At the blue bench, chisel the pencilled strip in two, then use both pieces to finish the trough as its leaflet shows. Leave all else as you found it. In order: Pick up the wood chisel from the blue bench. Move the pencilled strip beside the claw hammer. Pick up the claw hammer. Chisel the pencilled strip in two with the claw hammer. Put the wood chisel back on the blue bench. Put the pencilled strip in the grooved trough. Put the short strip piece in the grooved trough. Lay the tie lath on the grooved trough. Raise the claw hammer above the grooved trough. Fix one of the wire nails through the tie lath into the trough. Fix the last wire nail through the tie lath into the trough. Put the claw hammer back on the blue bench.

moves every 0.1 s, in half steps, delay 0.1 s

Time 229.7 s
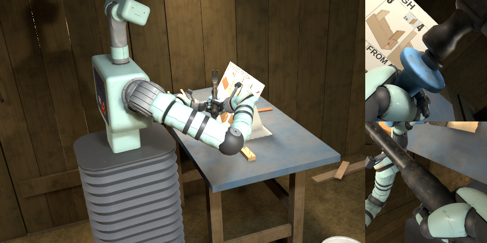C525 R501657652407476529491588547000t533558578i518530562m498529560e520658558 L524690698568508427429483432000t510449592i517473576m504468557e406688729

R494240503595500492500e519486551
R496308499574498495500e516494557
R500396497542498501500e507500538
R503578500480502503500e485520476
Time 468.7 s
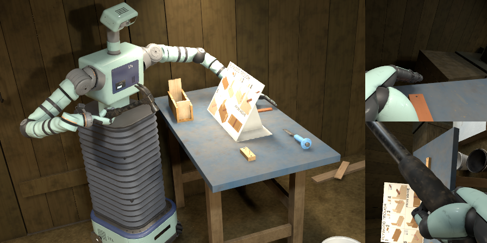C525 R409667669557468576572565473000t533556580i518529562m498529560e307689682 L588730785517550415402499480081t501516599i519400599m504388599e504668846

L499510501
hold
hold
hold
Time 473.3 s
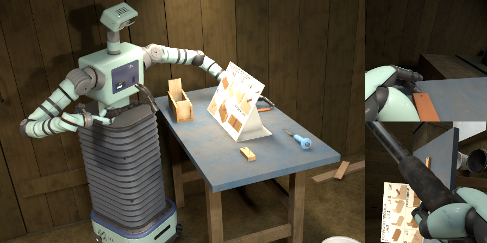C525 R409667669557468576572564473000t533556580i518529562m498529560e307689682 L587732785520550416402503479081t503519598i519400599m503418604e502672847

hold
hold
L497490503
L497486506
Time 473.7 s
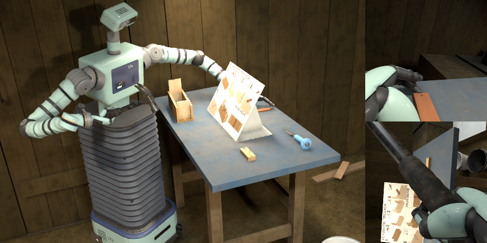C525 R408667669557468576572564473000t533556580i518529562m498529560e307689682 L587732785520550416402503479081t503519599i519400599m504418604e502672847

L491488520
L484490535
L480494545m501504499
L478496546m501505499
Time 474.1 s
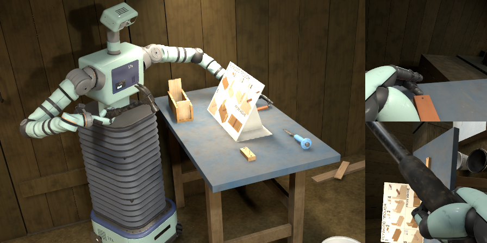C525 R409667669557468576572564474000t533556580i518529562m498529560e307689682 L585730791520550416402504479081t503518599i519400599m504423604e501669850

L479496548
L479496548
L478496546
L477496545
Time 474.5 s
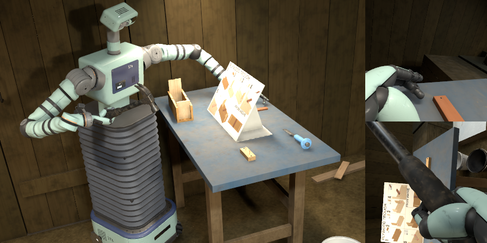C525 R409667669557468576572564473000t533556580i518529562m498529560e307689682 L581730801520550416402504479081t502517599i519400599m505427603e498665855

L474498545
L471498542
L470496541
L471498542
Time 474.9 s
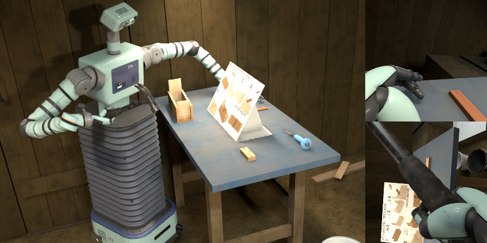C525 R409667669557468576572564473000t533556580i518529562m498529560e307689682 L576730811520550416402504479081t502517599i519400599m505427603e495661860

L475500535
L481502527
L487506515
L494508506
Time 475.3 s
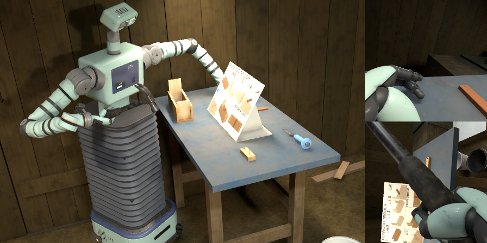C525 R408667669557468576572564473000t533556580i518529562m498529560e307689682 L571731817520550416402504479081t502517599i519400599m505427603e493658863

hold
hold
hold
Lm498489501
Lm498482499
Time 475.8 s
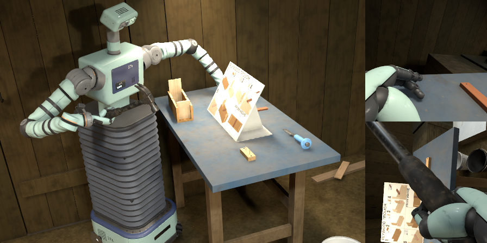C525 R409667669557468576572564473000t533556580i518529562m498529560e307689682 L571732818520550416402503479081t502518599i519400599m505426603e493659863

Lm499482498
Lm500487498
Lm500492500
Lm500494500
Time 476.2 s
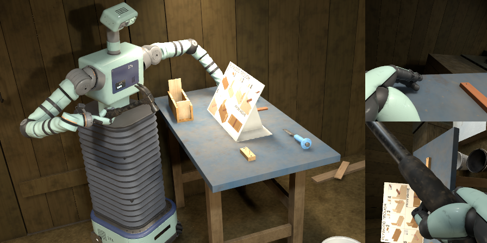C525 R409667669557468576572564473000t533556580i518529562m498529560e307689682 L571732818520550416402504479081t502518599i519400599m504406602e493659863

Lm500494500
Lm500494500
Lm500495499
Lm500497500
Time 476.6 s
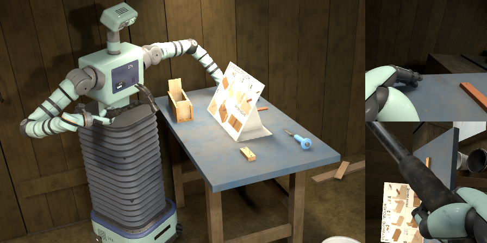C525 R409667669557468576572564473000t533556580i518529562m498529560e307689682 L571732818520550416402504479081t502518599i519400599m504397602e493659863

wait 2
L513462504499498499500
L524432507499494496500
L518440499503486489500
L510462487506478480500e499480501
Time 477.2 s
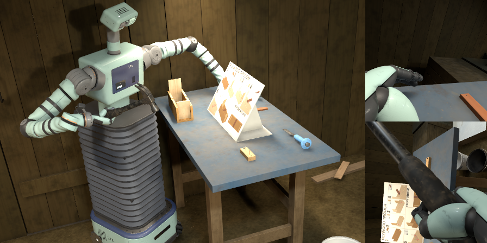C525 R409667669557468576572565473000t533556580i518529562m498529560e307689682 L574725818522549416403505477081t502517599i519400599m504396603e493654863

L506474480510476479500e503490497
L506478477517478480500
L506480477526486481500
L506482477530494482500
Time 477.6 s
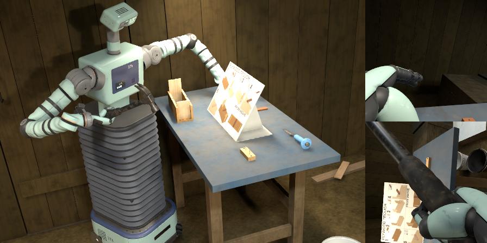C525 R409667669557468576572564473000t533556580i518529562m498529560e307689682 L577719815543551426410521462081t502517599i519400599m504396603e493650863

L506484480531502486500
L505488482533508491500
L505492482531514492500
L504494485530516493500
